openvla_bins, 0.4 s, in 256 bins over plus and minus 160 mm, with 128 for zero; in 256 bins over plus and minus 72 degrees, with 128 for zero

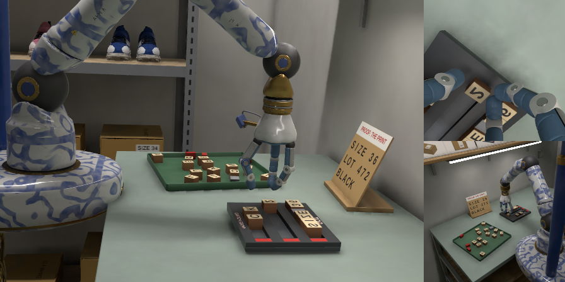R 124 86 1087, -5 97 24, 95 -2 31, 24, tips 0 -43 147, 7 5 147, -8 4 147. Base. Camera 372, 5 -98 -21

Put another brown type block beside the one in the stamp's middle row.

101 114 165 131 72 116 42 128 128 128 128 128 128 128 128 128 128 128 128
